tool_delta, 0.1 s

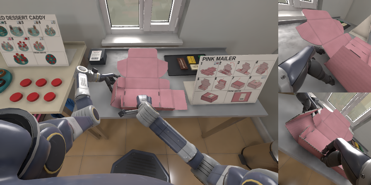R 7 612 305, -1 100 10, -7 -10 99, 0, tips 15 37 124, 23 50 125, 2 48 122, -10 43 56, -22 42 51. L -142 637 472, 61 67 -41, -50 -7 -86, 96, tips 15 12 123, 23 -100 125, 6 -106 125, -10 -41 66, -21 -39 59. Base. Head 10 57. Camera 1430, 0 83 55, 100 0 0

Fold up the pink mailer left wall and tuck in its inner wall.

R498508519520499500501t505537480i494481491m502488493r500500500l500500500 L499498501500500500499t500500500i500505501m500500500r500500499l500500500 B500500500
